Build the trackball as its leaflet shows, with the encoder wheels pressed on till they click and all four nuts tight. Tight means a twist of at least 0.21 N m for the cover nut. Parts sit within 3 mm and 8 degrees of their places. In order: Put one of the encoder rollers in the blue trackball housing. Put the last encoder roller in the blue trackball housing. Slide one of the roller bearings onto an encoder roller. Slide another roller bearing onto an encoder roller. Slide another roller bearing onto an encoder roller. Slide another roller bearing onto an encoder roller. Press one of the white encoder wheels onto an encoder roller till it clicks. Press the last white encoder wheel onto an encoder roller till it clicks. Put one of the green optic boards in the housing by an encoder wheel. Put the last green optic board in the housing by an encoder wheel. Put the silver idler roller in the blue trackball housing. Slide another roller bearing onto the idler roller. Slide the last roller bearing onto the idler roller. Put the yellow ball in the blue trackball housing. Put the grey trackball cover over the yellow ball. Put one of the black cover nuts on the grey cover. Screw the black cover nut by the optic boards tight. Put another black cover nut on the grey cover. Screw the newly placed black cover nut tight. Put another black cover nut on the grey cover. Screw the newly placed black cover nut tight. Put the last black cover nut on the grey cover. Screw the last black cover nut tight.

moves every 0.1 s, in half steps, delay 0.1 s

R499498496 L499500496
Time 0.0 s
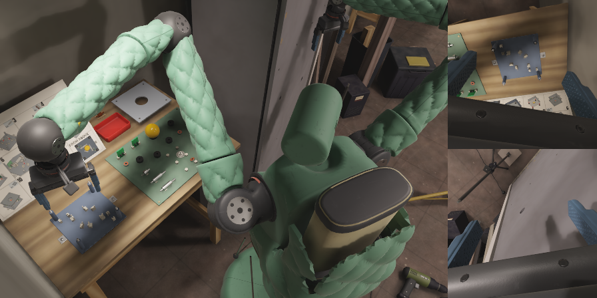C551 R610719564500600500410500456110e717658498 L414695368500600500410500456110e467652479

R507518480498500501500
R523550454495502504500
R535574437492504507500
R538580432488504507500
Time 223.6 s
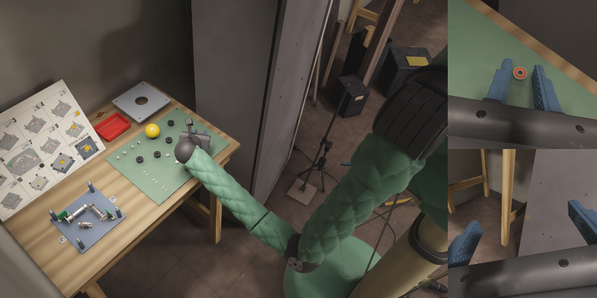C551 R635821474402514517511466593110e780731436 L486774493517550585598500481027e570764364

L502500500
L502500500
hold
hold
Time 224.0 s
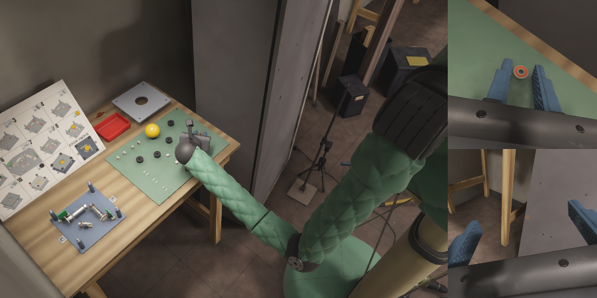C551 R635821474402514517511466593110e780731436 L486775493516550585598500481026e570764364

L500498500500500500474
hold
hold
L502498500
L504494500
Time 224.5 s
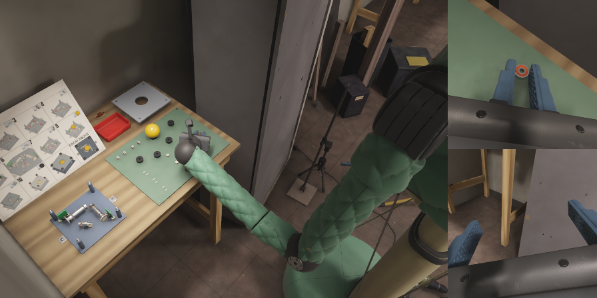C551 R635821474402514517511466593110e780731436 L485775493516550585598500481017e570764364

L504478500
L498454496500502502500
L483436477499502512500
L465428454495504522500
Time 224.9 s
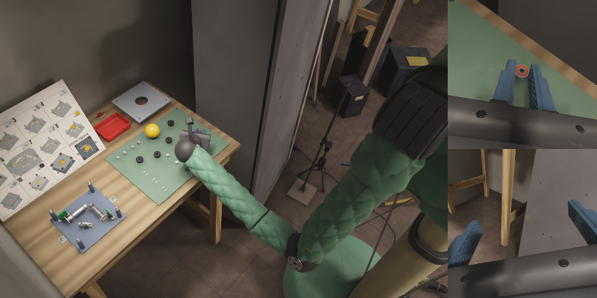C551 R635821474402514517511466593110e780731436 L485769492516551585598501480017e567763363

L452430437494504528500
L448434431494506530500
L446440429492506533500
L441440425492506537500
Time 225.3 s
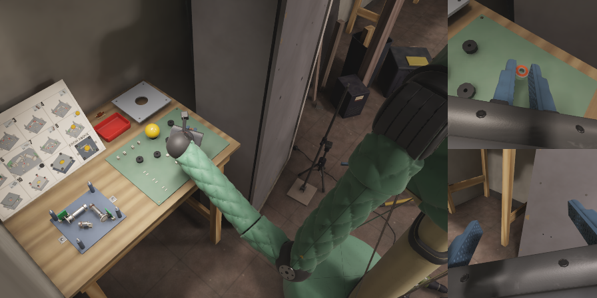C551 R635821474402514517511466593110e780731436 L474755479508557582595521477017e558757351

L441452425490508537500
L439464421488508537500
L435478416486508539500
L435488414484510539500
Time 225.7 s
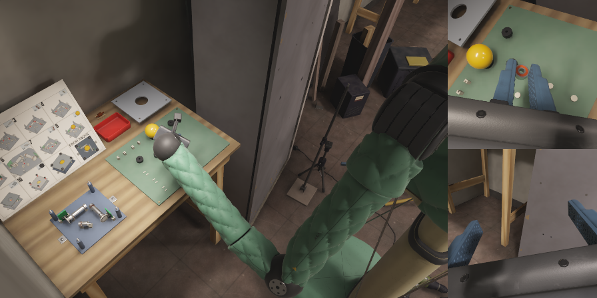C551 R635821474402514517511466593110e780731436 L461746463495564577585543469017e549750337

L433494412484510539500
L433498414482510537500
L433498414480510537500
L435498414480512537500
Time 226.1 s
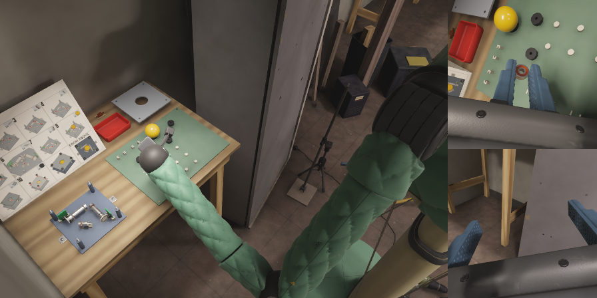C551 R635821474402514517511466593110e780731437 L446746444482570569567560457017e544741323

L435498414478512535500
L433498412478512535500
L435504414476512533500
L437512414476512532500
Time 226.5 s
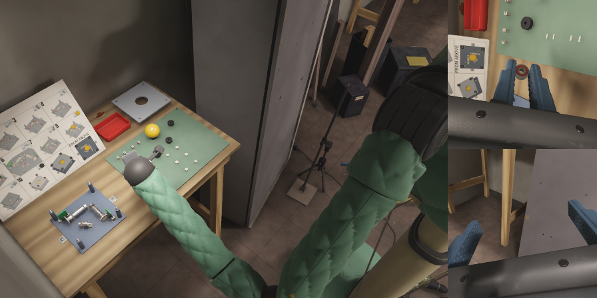C551 R635821474402514517511466593110e780731437 L431747425469574560545567441017e540731311

L437522416476512532500
L439534418474512530500
L441540421474512528500
L446542427475510526500
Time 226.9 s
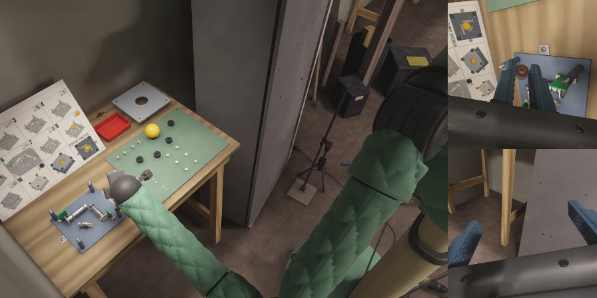C551 R635821474402514517511466593110e780731437 L417753407458576550524562426017e538724303

L456536441481508519500
L467528454485506515500
L476522463487506513500
L478524465489506513500
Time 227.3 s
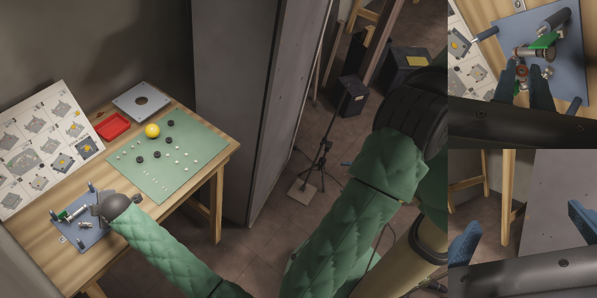C551 R635821474402514517511466593110e780731437 L408760396451576543512555418017e538721300

L484536475492504508500e498498498
L491546485494502504500e500506504
L498532494e500506506
hold
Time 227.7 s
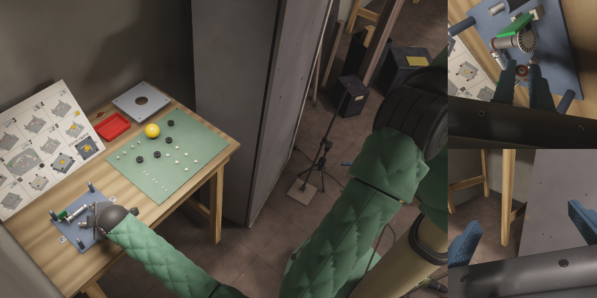C551 R635821474402514517511466593110e780731437 L404770390448575540506550414017e538721300

hold
hold
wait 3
L502494500
hold
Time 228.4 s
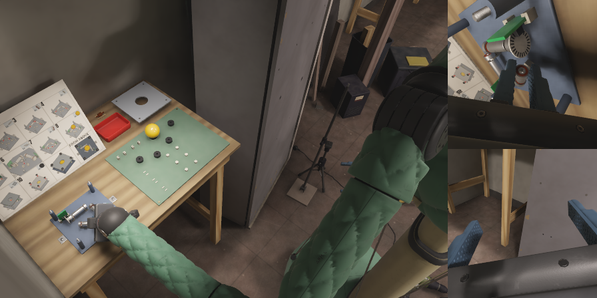C551 R635821474402514517511466593110e780731437 L404770391448575540506550414017e537721300

hold
hold
L502502500
L502510500
L502510500
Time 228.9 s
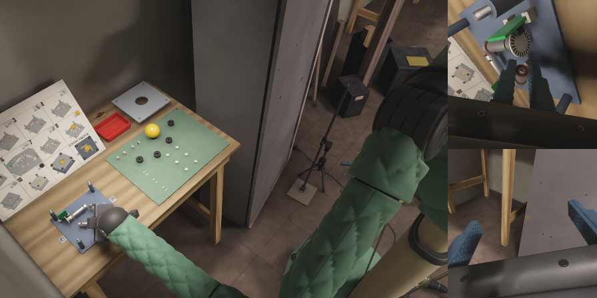C551 R635821474402514517511466593110e780731437 L404771391448575540506550414017e538721300

L500504500
L498500500
L496496500
L494496500
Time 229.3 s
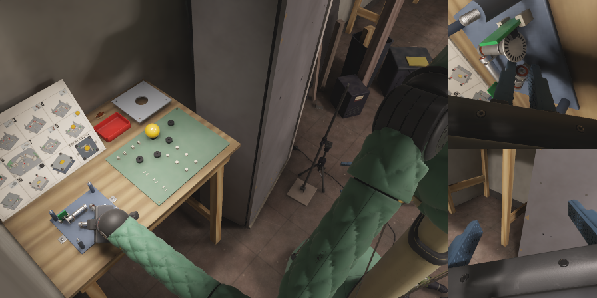C551 R635821474402514517511466593110e780731437 L403773391448575540506550414017e537722301

L494496498
L494496498
L494496498
hold
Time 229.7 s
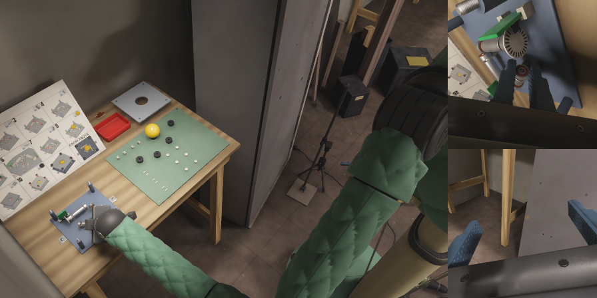C551 R635821474402514517511466593110e780731437 L401772390448575540506550414017e536721302

hold
hold
L502494502500500500510
L502494502500500500505
L502496500
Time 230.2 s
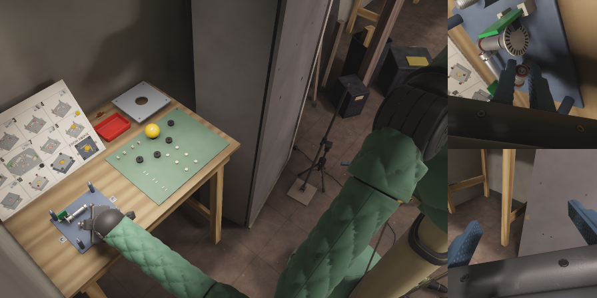C551 R635821474402514517511466593110e780731437 L401772390448575540506550414019e536721302

hold
L506490498
L514478493
L519464487
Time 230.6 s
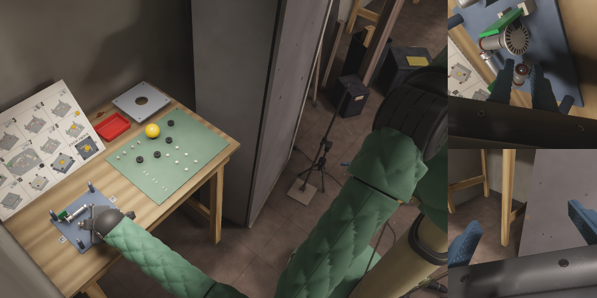C551 R635821474402514517511466593110e780731437 L401771390448575540506550414022e536721301

L523452485
L524440507504494494540
L527434548509484483540
L527432581511476477540
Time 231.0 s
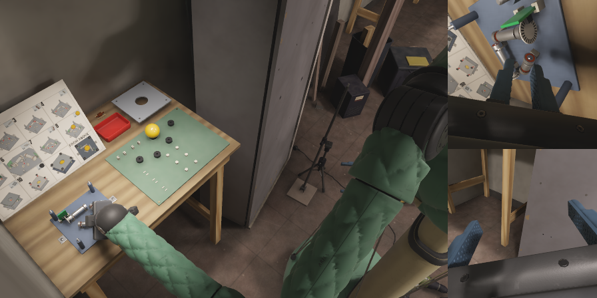C551 R635821474402514517511466593110e780731437 L406762390449576540511551415022e538719297

L530432590512474473540
L532436592512472471500e461516556
L532448592512470471500e460518563
L536458598512468471500
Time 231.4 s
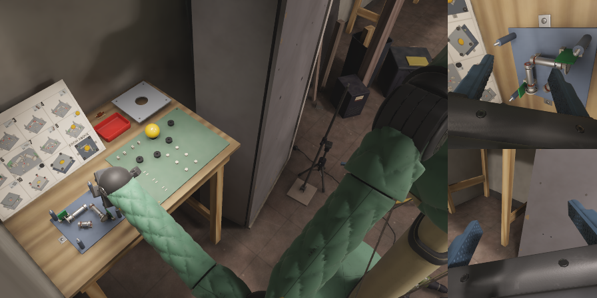C551 R635821474402514517511466593110e780731437 L412747412458583537541553426070e529723311

L538474602512466469500
L538486606510464469500
L539494610510464467500
L539498608508464469500
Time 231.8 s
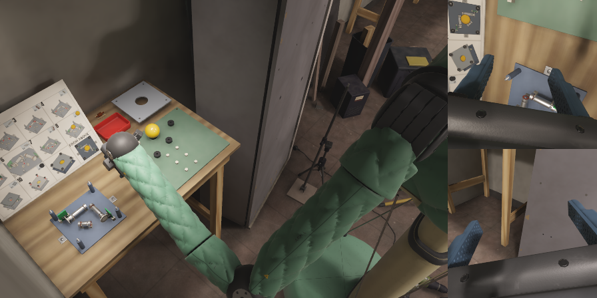C551 R635821474402514517511466593110e780731437 L420744434469589534570546445070e523732332

L539498610506462470500
L538500608506460470500
L539502608504460470500
L538508606502460470500e495520621
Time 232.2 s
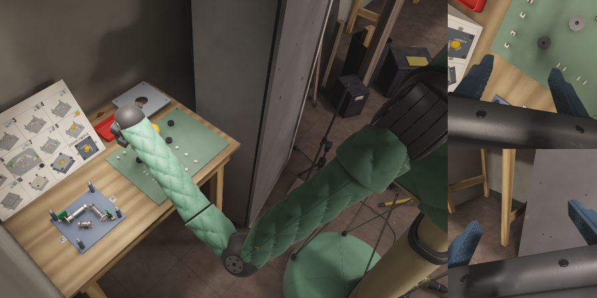C551 R635821474402514517511466593110e780731436 L427745455479593531589531467070e521737351

L538516602502462472500e501516614
L538526604500462474500e511516618
L536532602498462474500e515514615
L533540590499466478500
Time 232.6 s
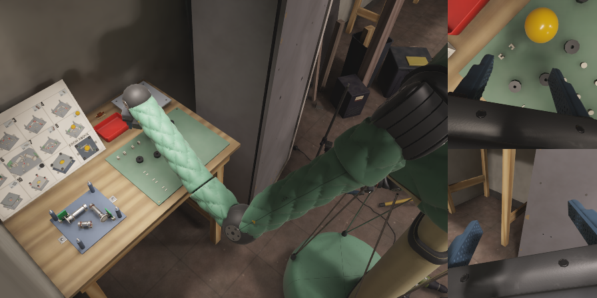C551 R635821474402514517511466593110e780731436 L435751480492596527600509498070e523742382

L526552567499474482500
L516544539499484490500
L507520516
hold
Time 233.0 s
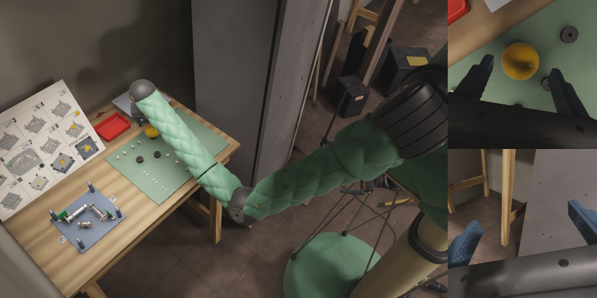C551 R635821474402514516511466593110e780731436 L439760490497597525599500511070e527744393

hold
hold
hold
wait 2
L502496498
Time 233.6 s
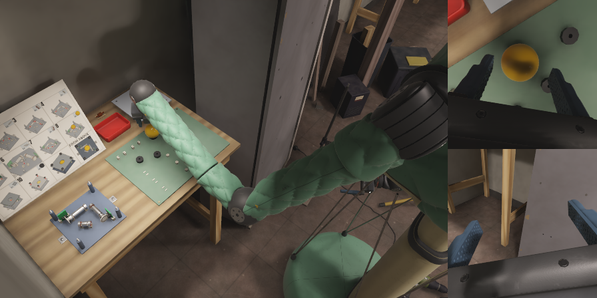C551 R635821474402514517511466593110e780731436 L438760490497597525599500511070e527744393

hold
hold
hold
L502514500
L502530502
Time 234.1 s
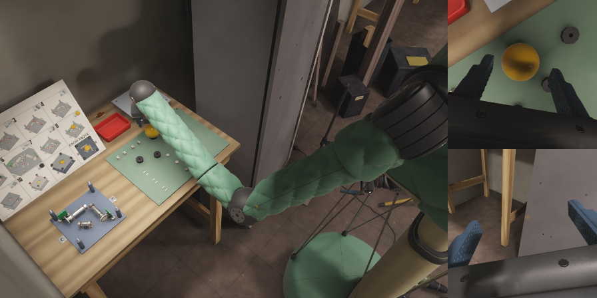C551 R635821474402514517511466593110e780731436 L438760489497597525599500511070e527745392

L502540502
L500534502
L502526500
L502514498
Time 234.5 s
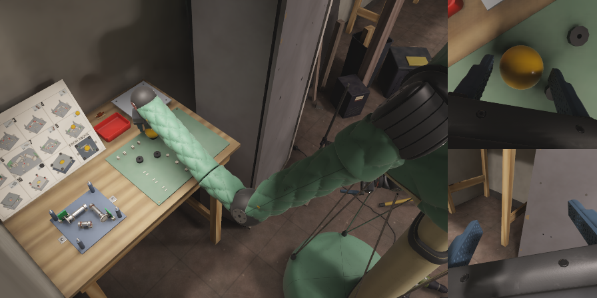C551 R635821474402514517511466593110e780731436 L438768490497597525599500511070e529746392

L502506498
hold
hold
hold
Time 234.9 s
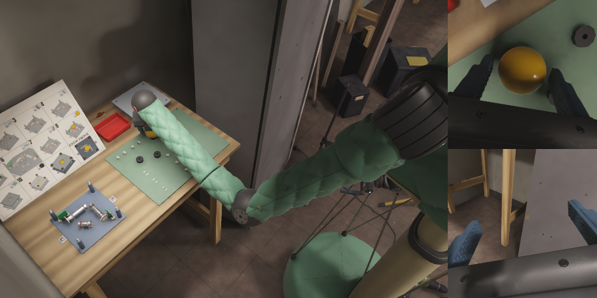C551 R635821474402514517511466593110e780731436 L438770490497597525599500511070e529746392

L502496500500500500460
L502496500500500500460
L502496500500500500460
L502496500500500500490
L502488500500500500490e492496498
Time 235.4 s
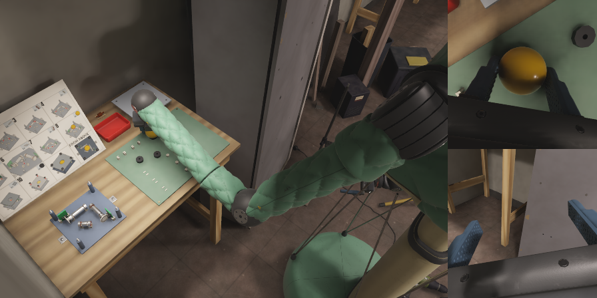C551 R635821474402514517511466593110e780731436 L438770490497597525599500511056e529746392

L502474500500500500490e490494499
L502462498e490492503
L504458500e490492507
L495456482e488490495
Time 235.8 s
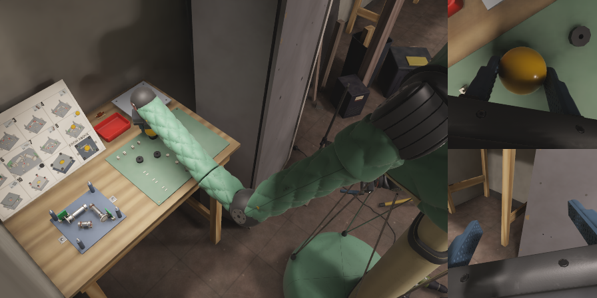C551 R635821474402514517511466593110e780731436 L438766490497597525599500511056e527745392

L479452453e482488475
L465454424e478488459
L461466410e479488449
L458478404e483488447
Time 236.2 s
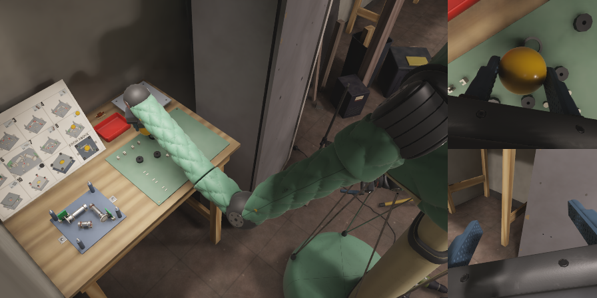C551 R635821474402514516511466593110e780731436 L434758481497597525599500511056e524743387

L456482400e483486443
L458488404e485488445
L458490404e485486447
L458494404e487486449
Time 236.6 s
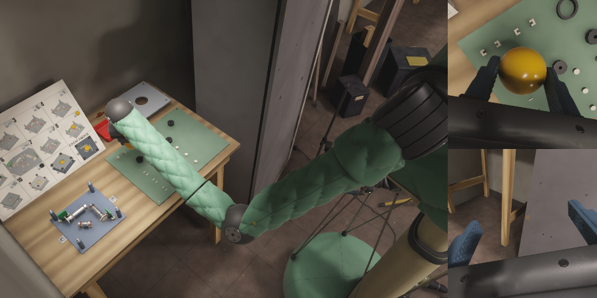C551 R635821474402514517511466593110e780731436 L423755458498597526599500511056e521740372

L456494402e487484447
L458494404500498502500e487482451
L458496404e489480451
L458498406e487480455
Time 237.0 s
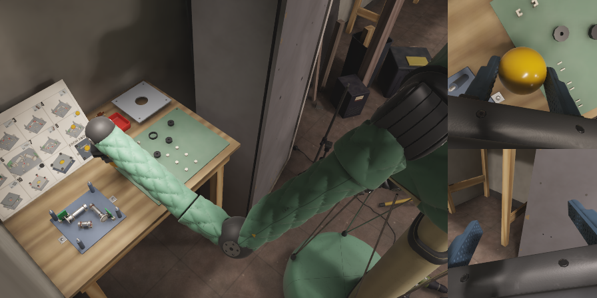C551 R635821474402514516511466593110e780731436 L414754439497597526599500511056e519738363

L458498404500500500500e485480457
L458502404e485478457
L458508406e488476459
L465508420
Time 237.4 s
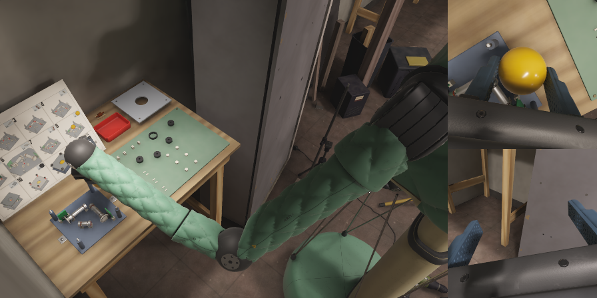C551 R635821474402514517511466593110e780731436 L403756416497597526599500512056e516732350

L474506437
L481506449
L483506453
L486516461
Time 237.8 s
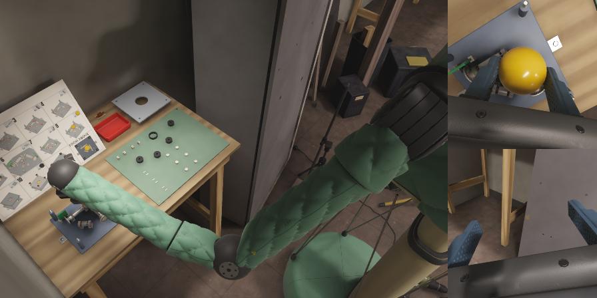C551 R635821474402514517511466593110e780731437 L397759403497597526599500512056e515730346

L490536475
L495538486
L500518494
hold
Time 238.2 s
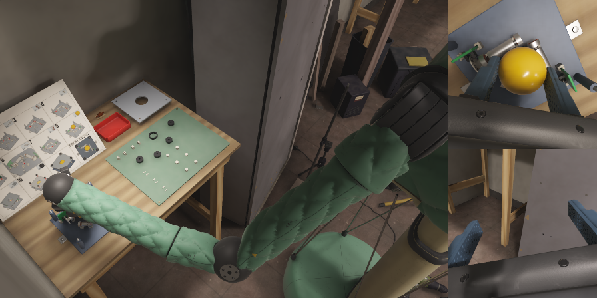C551 R635821474402514517511466593110e780731437 L395766398497597526599500512056e515730345

hold
hold
hold
hold
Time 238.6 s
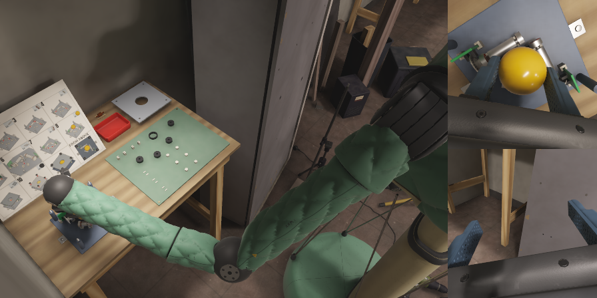C551 R635821474402514517511466593110e780731437 L395766398497597526599500512056e515730345

hold
L504494502
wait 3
L502504500
L502512500500498502500
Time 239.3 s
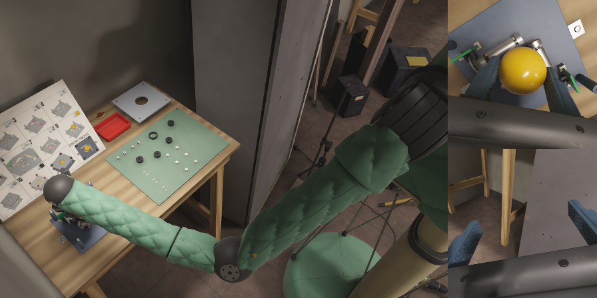C551 R635821474402514517511466593110e780731437 L395766398497597526599500512056e515730345

L504510500
L504502500
L502498500
L502498500
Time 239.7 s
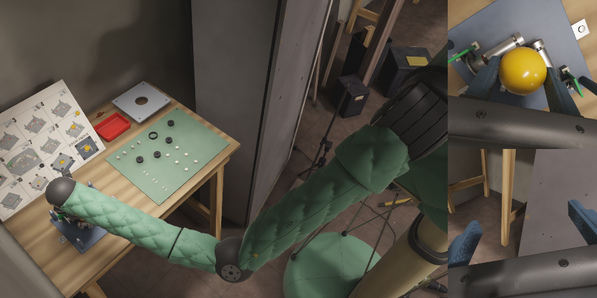C551 R635821474402514517511466593110e780731437 L395768398496597526599501513056e516731345

hold
hold
hold
L504496500500500500510
hold
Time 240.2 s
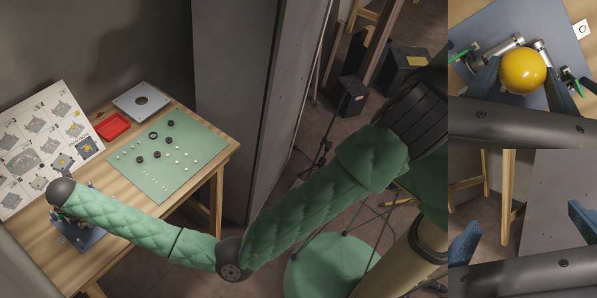C551 R635821474402514517511466593110e780731437 L395769398496597526599500513056e516731345

hold
hold
L502486500
L502466500
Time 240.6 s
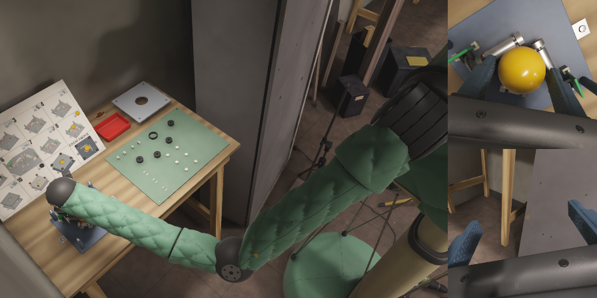C551 R635821474402514517511466593110e780731437 L395768398496597526599500513066e516731345

L502452500
L502448500
L507456516500514504500
L517470543499540512500e490488493
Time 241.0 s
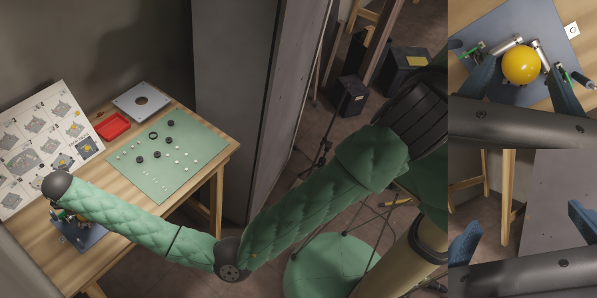C551 R635821474402514517511466593110e780731437 L395759399496597526600502509066e514729345

L524482565495558516512e490488493
L524486573495562518500e488488499
L524486573495562518500
L524484571495562518500
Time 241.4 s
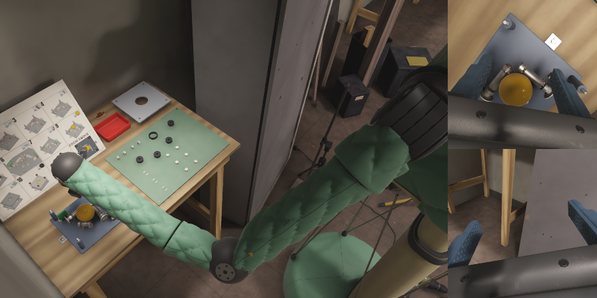C551 R635821474402514517511466593110e780731437 L400756414494597524593514466078e512727343

L524486571495562518500
L524486571497562516500
L524488571495562516500
L524488571495562518500
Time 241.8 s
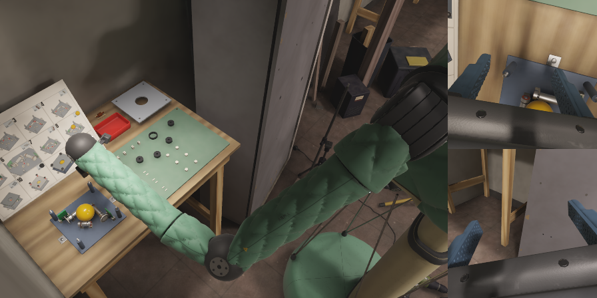C551 R635821474402514517511466593110e780731436 L404754429493597523565522427078e509724345

L524492571495562518500
L522494569495560516500
L524494571493562516500
L524494571493562516500
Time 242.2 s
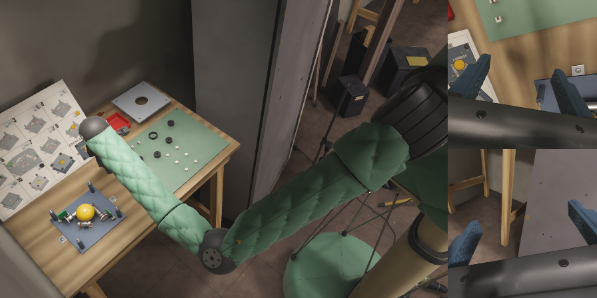C551 R635821474402514517511466593110e780731436 L409754444491597522522524405078e505721348

L524496571493562516500
L524496571493562516500
L524496569493562516500
L524494571493562516500
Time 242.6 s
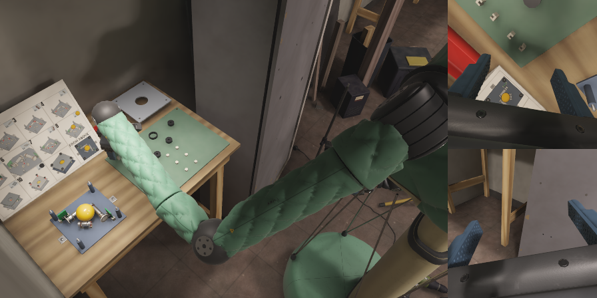C551 R635821474402514517511466593110e780731436 L413754457489597521481519404078e502719352

L524496571491562517500
L524496571491562517500
L524496573491562515500
L524496573491562515500
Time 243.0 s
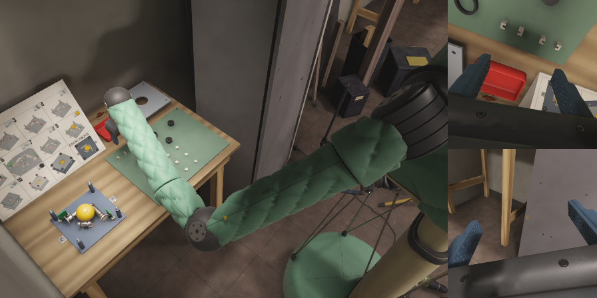C551 R635821474402514517511466593110e780731436 L418754475487597520434507426078e497716361

L524496571491562517500
L524498569489562517500
L524500569489562515500
L524504573489564515500
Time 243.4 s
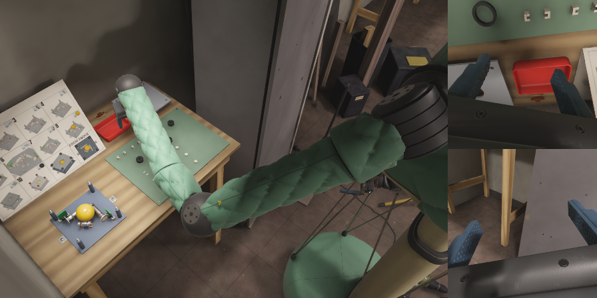C551 R635821474402514517511466593110e780731436 L422754488485597519409494458078e495713368

L524508571489562515500
L524510569489562515500
L524514569489560513500
L524516571489562515500
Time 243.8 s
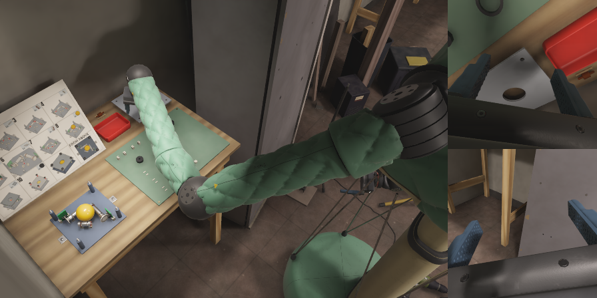C551 R635821474402514517511466593110e780731436 L427758505483597518402481510078e492710382

L524518569489562515500
L524518571487562515500
L522526565489556513500
L519540551491546511500
